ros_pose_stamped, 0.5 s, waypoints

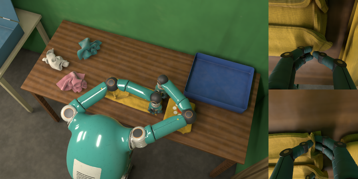R 507 -255 18, 0 0 -100, -4 -100 0, 1, tips 0 -8 141, 12 10 144, -12 11 144. L 369 -254 17, 1 0 -100, 0 -100 0, 0, tips 0 7 141, 12 -10 144, -12 -7 143. Base. Camera -336 -416 1775, 42 18 -89, 34 -94 -3
right_pose: {position: {x: 0.5073, y: -0.2555, z: 0.0176}, orientation: {x: 1.000, y: -0.019, z: 0.001, w: 0.000}}
right_gripper: {position: 0.0014}
right_thumb: {thumb_x: 0.0000, thumb_y: -0.0080, thumb_z: 0.1413}
right_index: {index_x: 0.0115, index_y: 0.0104, index_z: 0.1441}
right_middle: {middle_x: -0.0115, middle_y: 0.0106, middle_z: 0.1442}
left_pose: {position: {x: 0.3686, y: -0.2545, z: 0.0167}, orientation: {x: 1.000, y: 0.001, z: 0.003, w: 0.000}}
left_gripper: {position: 0.0000}
left_thumb: {thumb_x: 0.0000, thumb_y: 0.0070, thumb_z: 0.1409}
left_index: {index_x: 0.0115, index_y: -0.0096, index_z: 0.1439}
left_middle: {middle_x: -0.0115, middle_y: -0.0065, middle_z: 0.1434}
base: {forward: 0.0000, left: 0.0000, turn_left: 0.000}

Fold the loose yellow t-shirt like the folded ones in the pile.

right_pose: {position: {x: 0.5074, y: -0.2517, z: 0.0147}, orientation: {x: 1.000, y: -0.018, z: 0.000, w: -0.001}}
right_gripper: {position: 0.0000}
right_thumb: {thumb_x: 0.0000, thumb_y: 0.0073, thumb_z: 0.1337}
right_index: {index_x: 0.0115, index_y: -0.0047, index_z: 0.1387}
right_middle: {middle_x: -0.0115, middle_y: -0.0045, middle_z: 0.1385}
left_pose: {position: {x: 0.3690, y: -0.2503, z: 0.0127}, orientation: {x: 1.000, y: 0.001, z: 0.002, w: -0.001}}
left_thumb: {thumb_x: 0.0000, thumb_y: -0.0070, thumb_z: 0.1339}
left_index: {index_x: 0.0115, index_y: 0.0030, index_z: 0.1387}
left_middle: {middle_x: -0.0115, middle_y: 0.0045, middle_z: 0.1384}
base: {forward: 0.0000, left: -0.0002, turn_left: 0.000}
